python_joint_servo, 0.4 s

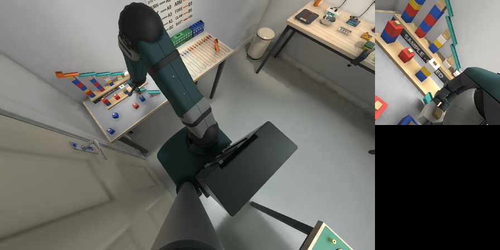R joints -7 36 116 -10 -3, 595 78 885, 1 -3 -100, 99 16 0, 25, tips 15 27 124, 21 67 125, 4 67 125. Torso joints 657. Base. Camera -17 138 1583, 28 -23 -93, -62 -78 0
arm.servo_j([-0.121, 0.636, 2.031, -0.174, -0.054])
arm.gripper.move(0.025)
arm.move_thumb(0.015, 0.027, 0.124)
arm.move_index(0.021, 0.067, 0.125)
arm.move_middle(0.004, 0.067, 0.125)
torso.move(0.657)
base.move(0.000, 0.000, 0.000)

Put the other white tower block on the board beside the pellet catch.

arm.servo_j([-0.089, 0.860, 1.628, -0.003, -0.044])
arm.gripper.move(0.010)
arm.move_thumb(0.017, 0.045, 0.119)
arm.move_index(0.020, 0.056, 0.122)
arm.move_middle(0.004, 0.061, 0.123)
